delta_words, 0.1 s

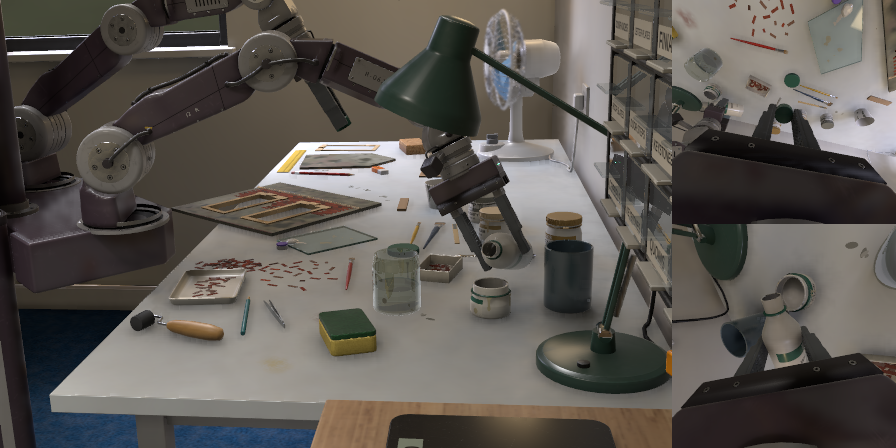R 246 426 1358, 43 87 -23, -84 48 26, 54. L -3 244 1608, 48 87 -4, 8 0 100, 29. Camera 501, -1 26 97, 100 4 0

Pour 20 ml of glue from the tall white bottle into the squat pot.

R right 1 down 6 away 2 tipaway 8 tipright 4 close 10 L right 0 close 10
